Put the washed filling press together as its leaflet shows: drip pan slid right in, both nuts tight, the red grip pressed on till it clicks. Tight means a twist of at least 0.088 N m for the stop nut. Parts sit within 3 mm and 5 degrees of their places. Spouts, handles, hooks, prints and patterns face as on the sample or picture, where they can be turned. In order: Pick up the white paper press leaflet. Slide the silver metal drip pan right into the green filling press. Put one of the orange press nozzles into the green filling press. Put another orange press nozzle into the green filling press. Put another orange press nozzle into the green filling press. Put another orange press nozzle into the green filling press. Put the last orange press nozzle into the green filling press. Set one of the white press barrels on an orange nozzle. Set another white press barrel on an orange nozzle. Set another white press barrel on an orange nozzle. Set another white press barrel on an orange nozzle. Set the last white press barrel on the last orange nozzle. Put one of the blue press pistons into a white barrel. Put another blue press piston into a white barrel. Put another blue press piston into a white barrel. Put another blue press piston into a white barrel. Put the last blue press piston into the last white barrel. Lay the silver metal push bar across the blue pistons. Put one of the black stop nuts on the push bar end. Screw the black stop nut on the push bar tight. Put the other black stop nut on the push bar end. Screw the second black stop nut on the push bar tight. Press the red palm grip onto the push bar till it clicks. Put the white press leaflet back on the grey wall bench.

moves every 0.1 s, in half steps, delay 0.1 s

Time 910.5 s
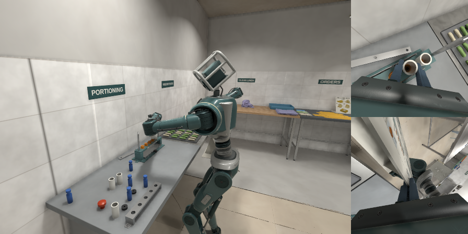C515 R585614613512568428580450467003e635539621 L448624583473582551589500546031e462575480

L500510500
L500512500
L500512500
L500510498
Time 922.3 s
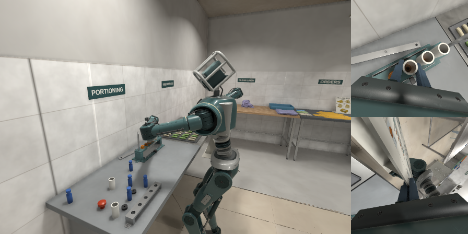C515 R585614613512568428580450467003e635540620 L443627571473582551589501546031e461578468

L500510500
L500510500
L500512500
L500516500
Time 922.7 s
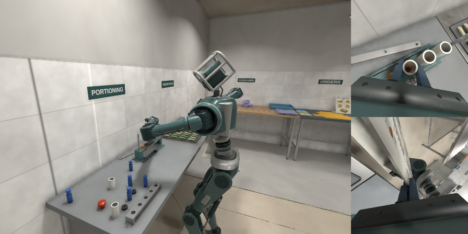C515 R585614613512568428580450467003e635539620 L443628571473582551589501546031e461578468

L500500500
hold
hold
hold
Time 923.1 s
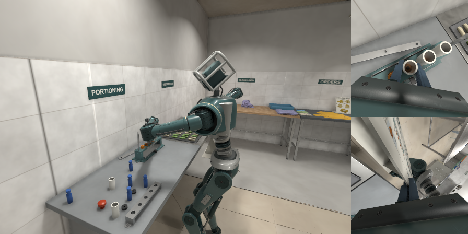C515 R585614613512568428580450467003e635540620 L443628571473582551589500546031e461578468

hold
hold
L500500500500500500510
L500500500500500500506
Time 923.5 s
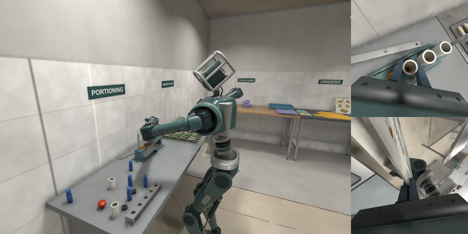C515 R585614613512568428580450467003e635540620 L443628571473582551589501546035e461578468

hold
hold
L500496498
L502486496
L504470492
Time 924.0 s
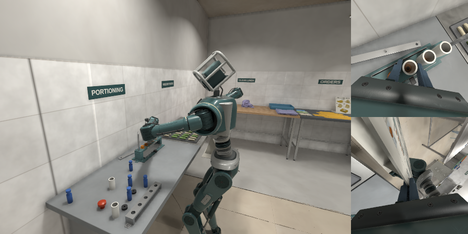C515 R585614613512568428580450467003e635540620 L443628571473582551589501546037e461578468

L506456488
L510452482500498498500
L521462473500490498500
L527474459498482498515
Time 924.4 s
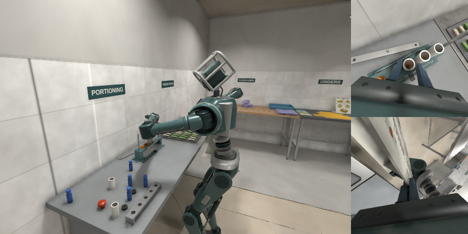C515 R585614613512568428580450467003e635540620 L446619568473582551588500547037e460574464

L518482434498474500500
L502486412498468498500
L481494397496464498500
L465500393496462496500
